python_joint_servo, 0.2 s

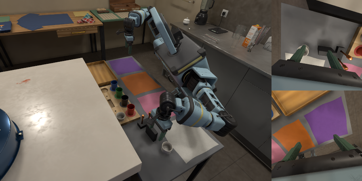R joints 16 134 42 115 133 -85 46, 419 -271 1007, 0 0 -100, 0 -100 0, 110. L joints 138 83 -81 106 94 -105 36, 451 493 921, 10 3 -99, 23 -97 0, 73. Torso joints 264. Base. Camera 726 918 1604, -25 -72 -65, -96 27 7
right.servo_j([0.284, 2.335, 0.726, 2.007, 2.318, -1.478, 0.810])
right.gripper.move(0.110)
left.servo_j([2.403, 1.449, -1.406, 1.848, 1.633, -1.835, 0.631])
left.gripper.move(0.073)
torso.move(0.264)
base.move(0.000, 0.000, 0.000)

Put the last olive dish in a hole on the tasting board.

left.servo_j([2.400, 1.555, -1.380, 1.886, 1.641, -1.861, 0.564])
